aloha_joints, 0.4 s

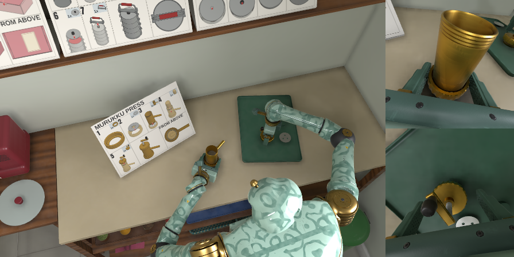R joints 89 42 -80 89 116 -111 -150, 562 -239 45, 0 0 -100, 79 -61 0, 94. L joints 32 33 -45 115 32 -41 -151, 544 55 17, 70 -61 -37, -66 -75 1, 67. Torso joints 246. Base. Camera -80 314 1467, 48 -14 -86, -33 -94 -3
[0.557, 0.581, -0.786, 1.999, 0.566, -0.720, -2.643, 0.61, 1.549, 0.728, -1.391, 1.553, 2.028, -1.935, -2.618, 0.85, 0.246, 0.000, 0.000, 0.000]

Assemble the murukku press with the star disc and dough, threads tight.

[0.557, 0.580, -0.786, 1.999, 0.563, -0.722, -2.643, 0.51, 1.540, 0.730, -1.390, 1.559, 2.016, -1.926, -2.620, 0.85, 0.246, 0.000, 0.000, 0.000]
